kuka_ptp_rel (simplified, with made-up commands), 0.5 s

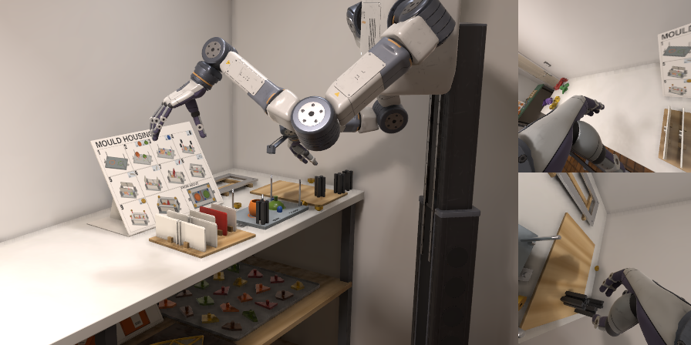R joints -25 18 8 114 -30 -114 51, 178 -463 143, -66 -14 -74, 23 -97 -2, 42, tips 14 18 125, 24 75 125, 6 75 125, -10 40 66, -22 39 59. L joints 48 11 -45 92 15 -92 45, 624 37 341, 0 0 -100, -100 0 0, 96, tips 15 12 123, 21 -106 124, 4 -106 125, -13 -107 122, -28 -104 102. Torso joints 916. Base. Camera 662 1712 666, -14 -96 -25, -99 14 0

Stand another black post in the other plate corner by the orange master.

R: PTP_REL {A1 1.60, A2 -5.00, A3 3.27, A4 -8.54, A5 -4.64, A6 7.43, A7 -0.29}
R: GRIP(41.8)
L: PTP_REL {A1 0.05, A2 -0.10, A3 -0.06, A4 -0.09, A5 -0.06, A6 -0.03, A7 0.03}
